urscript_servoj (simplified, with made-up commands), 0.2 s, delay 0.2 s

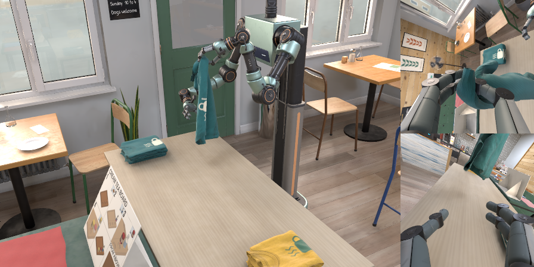R joints 15 8 59 83 -84 -41, 503 -87 151, 10 95 -28, 90 4 43, 69, tips 0 -44 145, 12 42 146, -12 42 147. L joints 34 13 133 40 -104 19, 548 163 564, 74 -44 -51, -57 -2 -82, 2, tips 0 8 142, 12 -10 145, -12 -12 145. Torso joints 858. Base. Camera 1234 1840 1035, -33 -84 -43, -92 38 -4
right: servoj([0.2653, 0.1433, 1.0383, 1.4439, -1.4740, -0.7091])
right: rq_move(115)
right: set_thumb([0.000, -0.044, 0.145])
right: set_index([0.012, 0.042, 0.146])
right: set_middle([-0.012, 0.042, 0.147])
left: servoj([0.6002, 0.2354, 2.3240, 0.7041, -1.8198, 0.3386])
left: rq_move(252)
left: set_thumb([0.000, 0.008, 0.142])
left: set_index([0.012, -0.010, 0.145])
left: set_middle([-0.012, -0.012, 0.145])
set_torso([0.858])
set_base([0.000, 0.000, 0.0000])

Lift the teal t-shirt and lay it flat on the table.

right: servoj([0.2658, 0.1443, 1.0388, 1.4449, -1.4748, -0.7086])
right: rq_move(114)
right: set_index([0.012, 0.043, 0.146])
right: set_middle([-0.012, 0.043, 0.147])
left: servoj([0.6029, 0.2340, 2.3231, 0.7015, -1.8202, 0.3377])
left: rq_move(255)
left: set_thumb([0.000, -0.009, 0.133])
left: set_index([0.012, 0.005, 0.139])
left: set_middle([-0.012, 0.005, 0.138])
set_base([0.000, 0.000, -0.0001])
